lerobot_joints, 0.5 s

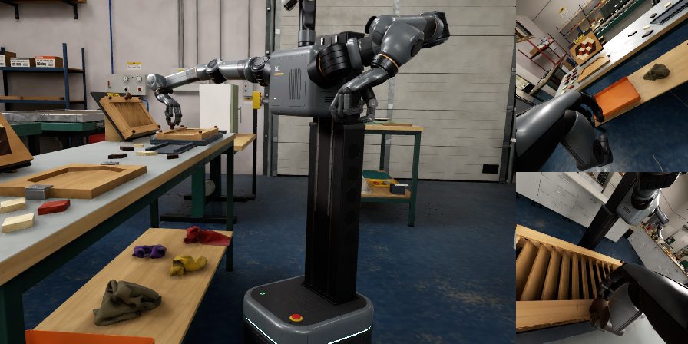R joints 49 91 -95 26 -35 114 11, 319 -678 937, 1 3 -100, -32 95 2, 33, tips 17 22 124, 26 71 125, 6 71 125, -13 40 66. L joints 84 147 -97 118 133 -54 -51, 321 548 995, 1 0 -100, -91 42 -1, 12, tips 18 -27 107, 26 -66 109, 6 -44 75, -13 -40 67. Torso joints 617. Base. Camera 1056 1316 1051, -51 -84 -17, -85 52 2
{"right_j1.pos": 48.7, "right_j2.pos": 91.2, "right_j3.pos": -94.7, "right_j4.pos": 25.7, "right_j5.pos": -34.5, "right_j6.pos": 114.5, "right_j7.pos": 10.8, "right_grip.pos": 34, "right_thumb_x.pos": 16.9, "right_thumb_y.pos": 22.0, "right_thumb_z.pos": 123.6, "right_index_x.pos": 25.7, "right_index_y.pos": 70.9, "right_index_z.pos": 124.7, "right_middle_x.pos": 5.6, "right_middle_y.pos": 71.3, "right_middle_z.pos": 125.0, "right_ring_x.pos": -13.1, "right_ring_y.pos": 40.3, "right_ring_z.pos": 66.2, "left_j1.pos": 83.7, "left_j2.pos": 146.6, "left_j3.pos": -97.4, "left_j4.pos": 118.4, "left_j5.pos": 133.1, "left_j6.pos": -54.1, "left_j7.pos": -50.7, "left_grip.pos": 12, "left_thumb_x.pos": 17.7, "left_thumb_y.pos": -26.8, "left_thumb_z.pos": 107.2, "left_index_x.pos": 25.7, "left_index_y.pos": -66.3, "left_index_z.pos": 108.7, "left_middle_x.pos": 5.6, "left_middle_y.pos": -43.5, "left_middle_z.pos": 74.6, "left_ring_x.pos": -13.1, "left_ring_y.pos": -40.4, "left_ring_z.pos": 66.6, "t1.pos": 616.9, "forward.pos": 0.0, "left.pos": 0.0, "turn_left.pos": 0.0}

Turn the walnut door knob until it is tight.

{"right_j1.pos": 48.3, "right_j2.pos": 91.4, "right_j3.pos": -94.4, "right_j4.pos": 26.0, "right_j5.pos": -33.7, "right_j6.pos": 114.1, "right_j7.pos": 12.1, "right_grip.pos": 22, "right_thumb_x.pos": 16.9, "right_thumb_y.pos": 27.0, "right_thumb_z.pos": 123.6, "right_index_x.pos": 25.7, "right_index_y.pos": 65.9, "right_index_z.pos": 124.7, "right_middle_x.pos": 5.6, "right_middle_y.pos": 65.3, "right_middle_z.pos": 125.0, "right_ring_x.pos": -13.1, "right_ring_y.pos": 40.3, "right_ring_z.pos": 66.3, "left_j1.pos": 83.7, "left_j2.pos": 146.6, "left_j3.pos": -97.4, "left_j4.pos": 118.3, "left_j5.pos": 133.1, "left_j6.pos": -54.1, "left_j7.pos": -50.7, "left_grip.pos": 12, "left_thumb_x.pos": 17.7, "left_thumb_y.pos": -26.7, "left_thumb_z.pos": 107.2, "left_index_x.pos": 26.1, "left_index_y.pos": -66.2, "left_index_z.pos": 108.7, "left_middle_x.pos": 5.6, "left_middle_y.pos": -43.3, "left_middle_z.pos": 74.4, "left_ring_x.pos": -13.2, "left_ring_y.pos": -40.4, "left_ring_z.pos": 66.7, "t1.pos": 616.9, "forward.pos": 0.0, "left.pos": 0.0, "turn_left.pos": 0.0}
